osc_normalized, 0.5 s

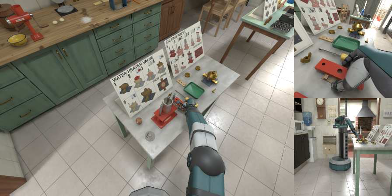R 65 785 823, -40 30 -87, 60 80 0, 37, tips 15 11 124, 15 83 126, 7 44 74. Base. Head 102 56. Camera -75 243 1648, -12 55 -83, 98 21 0

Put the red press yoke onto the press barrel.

[0.000, 0.000, 0.000, 0.000, 0.000, 0.000, 0.48, 0.000, 0.055, 0.000, 0.003, -0.056, -0.004, 0.000, 0.000, 0.000, 0.000, 0.000, 0.000, 0.000, 0.000]
